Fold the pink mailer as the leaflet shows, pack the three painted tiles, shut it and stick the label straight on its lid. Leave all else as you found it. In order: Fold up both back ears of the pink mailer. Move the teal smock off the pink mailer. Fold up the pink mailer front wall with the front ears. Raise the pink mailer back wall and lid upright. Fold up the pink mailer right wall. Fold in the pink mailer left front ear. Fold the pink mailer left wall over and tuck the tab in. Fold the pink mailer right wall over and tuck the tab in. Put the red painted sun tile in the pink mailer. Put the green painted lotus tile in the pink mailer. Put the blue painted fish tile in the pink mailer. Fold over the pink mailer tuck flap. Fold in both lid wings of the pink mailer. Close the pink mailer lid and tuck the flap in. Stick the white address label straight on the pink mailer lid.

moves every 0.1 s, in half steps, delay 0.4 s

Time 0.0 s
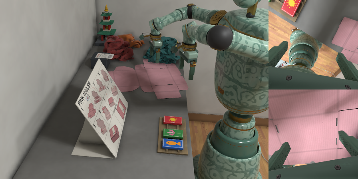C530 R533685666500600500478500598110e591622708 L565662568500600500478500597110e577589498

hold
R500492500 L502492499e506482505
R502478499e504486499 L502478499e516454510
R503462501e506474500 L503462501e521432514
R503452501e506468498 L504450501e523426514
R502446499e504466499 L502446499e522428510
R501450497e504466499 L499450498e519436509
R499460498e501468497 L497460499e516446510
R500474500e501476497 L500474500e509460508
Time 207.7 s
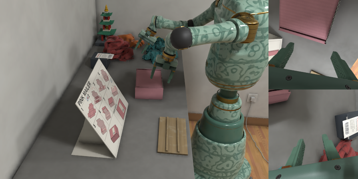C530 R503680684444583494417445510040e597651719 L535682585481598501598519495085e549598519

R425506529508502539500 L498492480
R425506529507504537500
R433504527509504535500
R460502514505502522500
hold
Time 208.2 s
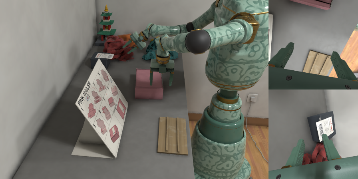C530 R482682692419559501441420508040e595654714 L534677567499600501600501495085e559595504

R500498500501500502500
hold
R499502503501500504496
R494514506503500516500
R488528508504502528500
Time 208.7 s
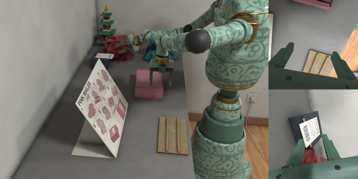C530 R473683696411545504455411506040e592655709 L534677567499600500600501495085e558595504

R484532509504502534500
R484534509506500532500
R475532506504500520500
R467526502502500506500
R472514498
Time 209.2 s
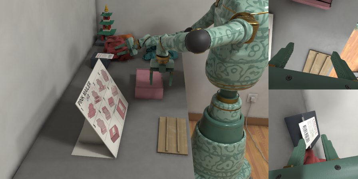C530 R469689698404526506474403504036e594661701 L534677567499600500600501495085e558595504

R487506498
hold
hold
hold
R500498500500500500464
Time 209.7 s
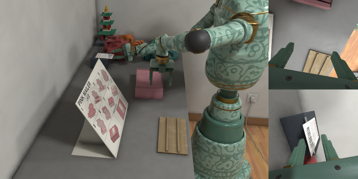C530 R463694698402520506480402503036e586660687 L534677567499600500600501495085e558595504

hold
hold
hold
hold
hold
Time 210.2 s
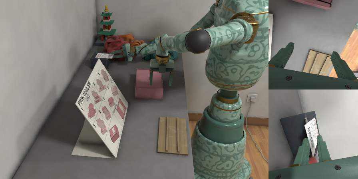C530 R463694698402521506479402503000e586660687 L534677567499600500600501495085e558595504

hold
hold
hold
hold
R503498501
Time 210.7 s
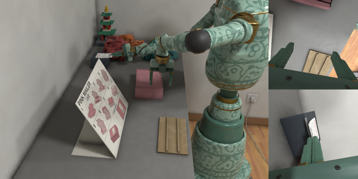C530 R463693698402520506480402503000e586660687 L534677567499600500600501495085e558595504

hold
hold
hold
R501490502
R499482503
R499476503
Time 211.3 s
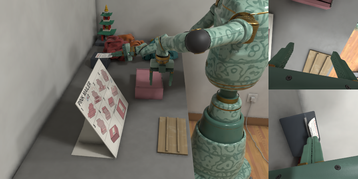C530 R463693698402520506480402503000e586660688 L534677567499600500600501495085e558595504

R498470501
R497462499
R501454497
R522454489
R542458472
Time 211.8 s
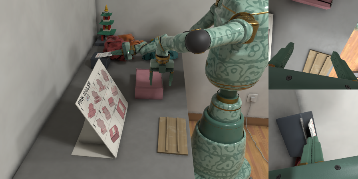C530 R463689698402521506480402503000e587659692 L534677567499600500600501495085e558595504

R549468447
R544478426
R534484414
R529486410499500503500
R526486408
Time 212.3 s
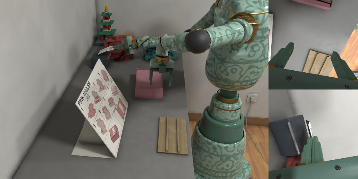C530 R468678694402521506479402502000e595662700 L534677567499600500600501495085e558595504

R524488415
R515492447
hold
hold
hold
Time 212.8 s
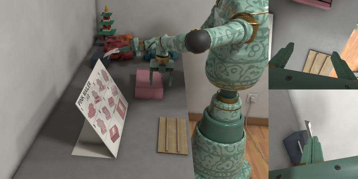C530 R477674670402520505480402503000e601669686 L534677567500600500600500495085e558595504

B500501499
B498505493
B494512483
B491520471
B488528461
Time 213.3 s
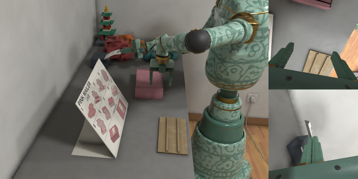C530 R478674666402520505480402503000e601670685 L534677567499600500600501495085e558595504

L501500497 B486534453
B485537447
R499498498500502500500 B484538445
B484538447
B486535452
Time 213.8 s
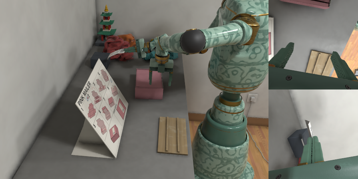C530 R488674671403520515480402505000e614670676 L533677567499600500599501485085e549595502

B488529459
B490522468
B494514480
R503500501
hold
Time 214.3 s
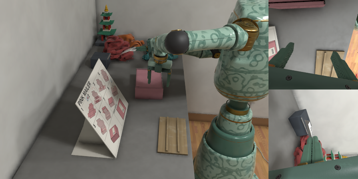C530 R507674678408520534482402508000e631670659 L531677567500600501594501466085e535595500

hold
hold
hold
hold
hold
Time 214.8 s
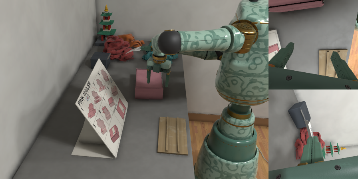C530 R512674680410520539482402510000e633670655 L531677568500600500592500462085e532595500

R522500457500488500500 L488492535500492500460
R544502413500476500500 L475486568500484500460
R553504400500474500500 L473482582500482500460
R550504399500472500500 L472482580500482500460
R551502394498472501500 L472482578500482500474
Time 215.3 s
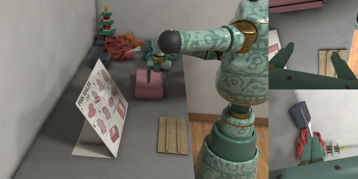C530 R512674679410520538482402509000e636671655 L530677569500600500593500463082e531595503

R551502394498472501500 L472484580500482500500
R552502396500470500500 L471482582501480502500
R548506399500472500500 L470482580501482502500
R531518411501478502500 L472484578503482501500
R513526427501486502500 L474486573503482501500
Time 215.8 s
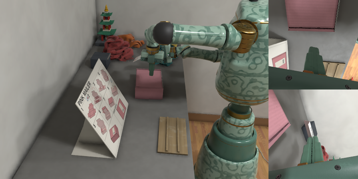C530 R526675651403521514479402505000e651674656 L522673590500600499598500479000e528593525

R503520455500492500500 L483490545
hold
L500498500
hold
R500498500
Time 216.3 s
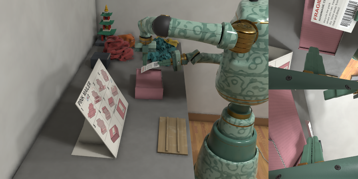C530 R535680627402521496479402501000e657675653 L515669611500600500600500496000e530593544

hold
L499498498
hold
hold
hold
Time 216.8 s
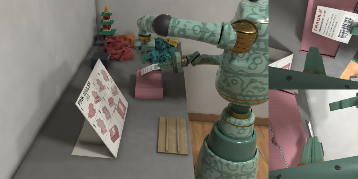C530 R535680627402521495479402500000e657675653 L514669612500600500600500496000e530593544

R488514502 L501526523
R478528505500498500500 L500552546
R485532505 L499564557
R496530501 L498562555
R508530498 L503562543
R514532498 L503562530
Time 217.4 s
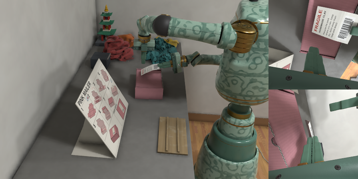C530 R532683627402521494479402500000e655675653 L514674617500600500600500496000e531598550

R512532498 L501558518e521538535
R508528498 L500552508
R504514499 L501536502
L500520500
R502500499 L499514498
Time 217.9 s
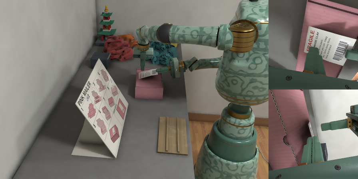C530 R533691628402521494479402500000e657676649 L514689627500600500600500496000e538611564

L500512500
L500512500
hold
hold
R502496499500500500516
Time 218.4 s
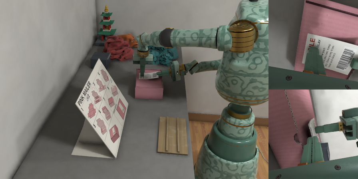C530 R534694628402521494479402500000e658677648 L514696627500600500600500496000e540615565

R502492499
R502496499
hold
hold
R501500502
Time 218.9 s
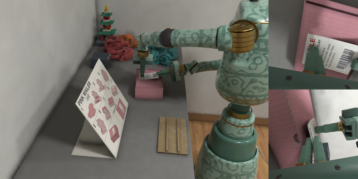C530 R534693627402520494479402500016e658677648 L514696627500600500600500496000e540615565

R509500501
R518500503
R530500503
R545496503 L502508499
R558482505 L506490498
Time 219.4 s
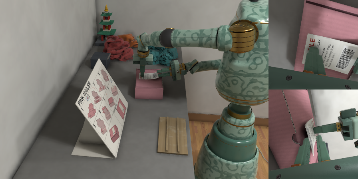C530 R535693627402521494479402500016e659677648 L514697627499600500600501496000e540615565

R566466505 L514474498499498498528
R564450503 L527470500
R555438502 L544484499500500500500
R542428502 L547494496
R530430501 L547500496
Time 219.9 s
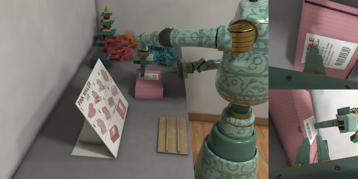C530 R548689629402521494479402500016e672675652 L515694627500600500600500496004e539613564

R515454502 L539510498e500492500
L529522499
L516526499
L506526498
L502514499
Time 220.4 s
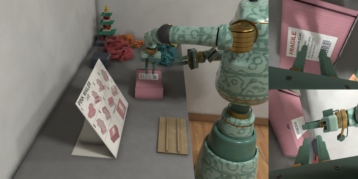C530 R559673629402521494479402500016e679671659 L527693627500600500600500496028e537609561

L502508499
R500500500
hold
hold
hold
